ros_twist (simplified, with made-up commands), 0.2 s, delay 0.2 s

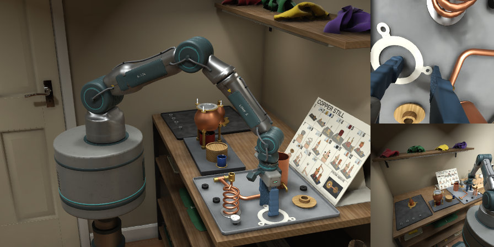R 541 -365 16, 1 8 -100, 3 100 8, 62. Base. Camera -52 -1567 825, 23 90 -36, 97 -26 -2

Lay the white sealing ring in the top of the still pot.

twist: {linear: {x: 0.000, y: -0.005, z: 0.013}, angular: {x: 0.37, y: -0.01, z: 0.00}}
gripper: {position: 0.047}
cmd_vel: {linear: {x: 0.000, y: 0.000}, angular: {z: 0.00}}
